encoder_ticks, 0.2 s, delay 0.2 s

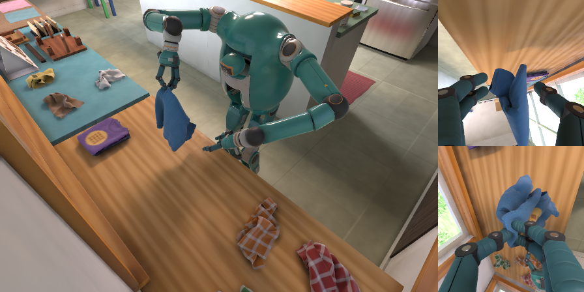R joints 96 47 -58 104 -101 89 76, 502 -40 1121, 42 17 -89, -91 4 -42, 0, tips 0 -7 142, 12 8 144, -12 9 145. L joints 55 78 -62 103 -48 38 7, 469 196 930, 22 -76 -61, 97 10 23, 69, tips 0 44 146, 12 -43 147, -12 -42 146. Torso joints 486. Base. Camera 973 759 1761, -46 -48 -74, -72 70 0
3143,2585,1394,3228,900,3064,2918,0,0,-7,142,12,8,144,-12,9,145,2676,2937,1338,3217,1499,2485,2129,69,0,44,146,12,-43,147,-12,-42,146,486,0,0,2048

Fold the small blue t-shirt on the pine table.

3143,2585,1394,3228,900,3064,2918,0,0,14,129,12,-9,136,-12,-8,136,2676,2937,1338,3217,1499,2485,2129,70,0,44,146,12,-43,147,-12,-43,146,486,0,0,2048
